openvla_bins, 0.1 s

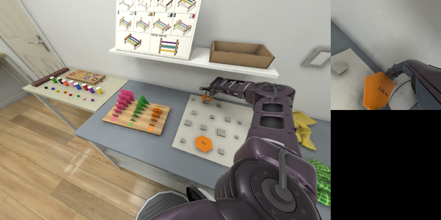R 293 -86 772, 1 67 74, 28 -71 64, 69, tips 12 0 104, 20 81 106, 6 82 105, -8 33 50, -18 34 45. Base. Head -28 47. Camera 557, 0 -68 -73

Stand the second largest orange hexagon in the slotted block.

128 128 128 128 128 128 170 128 128 128 128 128 128 128 128 128 128 129 127 128 128 128 128 128 128 128 128
